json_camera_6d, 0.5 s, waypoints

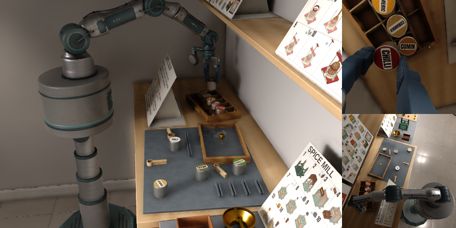R 211 -194 2048, 2 90 43, -87 -19 44, 50. Base. Camera 847, -4 -90 -43
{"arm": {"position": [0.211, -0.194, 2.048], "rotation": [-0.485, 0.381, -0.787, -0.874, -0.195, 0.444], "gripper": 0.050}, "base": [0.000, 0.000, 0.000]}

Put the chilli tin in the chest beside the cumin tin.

{"arm": {"position": [0.220, -0.195, 2.072], "rotation": [-0.462, 0.394, -0.795, -0.887, -0.182, 0.425], "gripper": 0.040}, "base": [0.000, 0.000, 0.000]}
